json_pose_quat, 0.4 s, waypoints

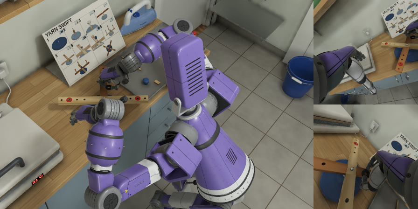R 519 -37 136, 0 0 -100, 97 26 0, 13, tips 18 27 107, 17 65 108, 6 45 64, -10 42 56. L 375 280 336, 0 0 -100, -100 0 0, 96, tips 15 12 123, 21 -106 124, 4 -106 125, -13 -107 122. Base. Camera -130 843 1465, 25 -55 -80, -86 -50 8
{"right": {"position": [0.519, -0.037, 0.136], "rotation": [0.001, 0.610, 0.793, 0.000], "gripper": 0.013, "thumb": [0.018, 0.027, 0.107], "index": [0.017, 0.065, 0.108], "middle": [0.006, 0.045, 0.064], "ring": [-0.010, 0.042, 0.056]}, "left": {"position": [0.375, 0.280, 0.336], "rotation": [0.000, 0.707, -0.707, 0.000], "gripper": 0.096, "thumb": [0.015, 0.012, 0.123], "index": [0.021, -0.106, 0.124], "middle": [0.004, -0.106, 0.125], "ring": [-0.013, -0.107, 0.122]}, "base": [0.000, 0.000, 0.000]}

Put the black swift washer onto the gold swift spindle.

{"right": {"position": [0.518, 0.006, 0.125], "rotation": [0.001, 0.609, 0.793, 0.002], "gripper": 0.000, "thumb": [0.018, 0.034, 0.104], "index": [0.019, 0.057, 0.104], "middle": [0.006, 0.045, 0.063]}, "left": {"position": [0.375, 0.279, 0.336]}}
